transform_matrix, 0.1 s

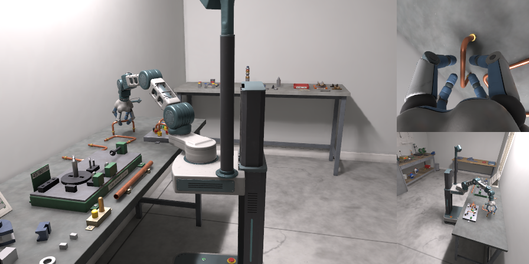R 604 -544 86, 23 -33 -91, 22 93 -28, 46, tips 0 -32 158, 32 0 158, 0 32 157, -32 0 158. Base. Camera -96 1363 606, 12 -95 -29, -99 -11 -2
matrix: -0.947 0.223 0.229 0.604 0.139 0.932 -0.334 -0.544 -0.288 -0.284 -0.914 0.086; gripper: 0.046; thumb: 0.000 -0.032 0.158; index: 0.032 0.000 0.158; middle: 0.000 0.032 0.157; ring: -0.032 0.000 0.158
base: 0.000 0.000 0.000

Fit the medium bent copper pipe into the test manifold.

matrix: -0.947 0.223 0.230 0.604 0.139 0.932 -0.334 -0.544 -0.289 -0.285 -0.914 0.087; gripper: 0.035; thumb: 0.000 -0.026 0.158; index: 0.026 0.000 0.158; middle: 0.000 0.027 0.157; ring: -0.027 0.000 0.158
